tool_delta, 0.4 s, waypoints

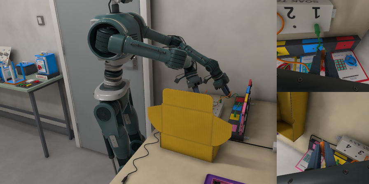R 300 527 1140, 23 87 -44, -3 46 89, 10. L 518 571 1292, 51 86 -7, 57 -28 78, 11. Base. Camera 676, -2 38 93, 100 6 0

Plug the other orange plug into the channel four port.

R462498488493481541490 L468486522505485462490 B500500500
